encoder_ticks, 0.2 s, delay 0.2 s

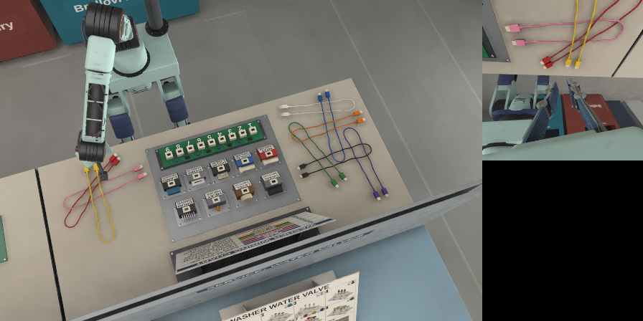R joints 3 29 -23 110 -6 62 138, 346 -208 146, -39 -13 -91, 34 -94 -1, 24. Torso joints 390. Base. Camera 1037 26 1550, -33 15 -93, 34 94 3
2083,2375,1782,3294,1977,2752,3622,24,390,0,0,2048

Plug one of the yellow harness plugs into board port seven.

2149,2610,1755,3086,2061,2917,3734,24,390,0,0,2048
